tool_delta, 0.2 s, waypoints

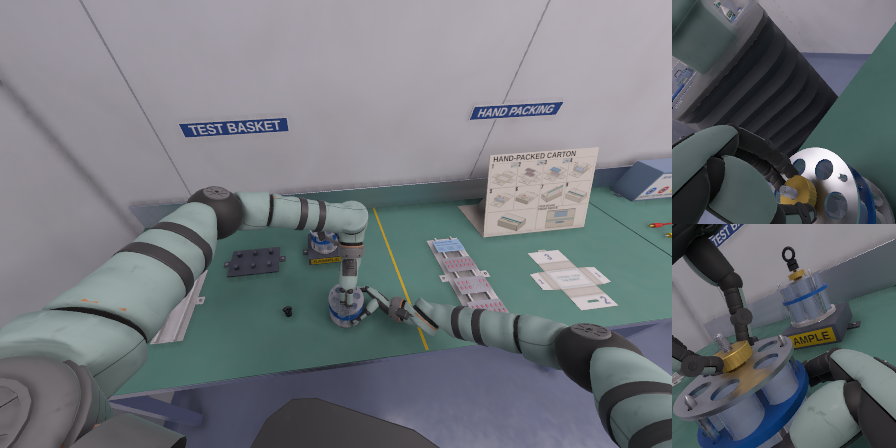R 28 607 302, -91 34 -23, -25 0 97, 72, tips 12 -2 105, 17 87 105, 3 78 106. L 17 537 299, 1 100 -1, 3 1 100, 23, tips 15 -21 104, 19 -56 105, 4 -56 105. Base. Camera 639, -1 69 73, 100 2 0

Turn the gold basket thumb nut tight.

R500500500500500500485t502519501i500495501m499494499 L500500499499501532485t500468486i498516494m500514494 B500500500
